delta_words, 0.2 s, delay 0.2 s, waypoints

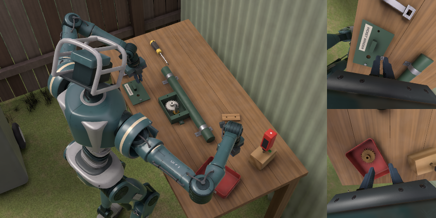R 240 1546 908, 0 100 0, 83 0 56, 40. L -174 1605 1417, 15 99 -4, 80 -9 60, 10. Base. Camera 1678, -2 80 61, 100 3 0

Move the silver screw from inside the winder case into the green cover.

R right 63 up 69 away 22 cw 33 tipright 1 L left 48 down 23 away 33 tipaway 17 cw 10 tipleft 16 close 10 B500500500
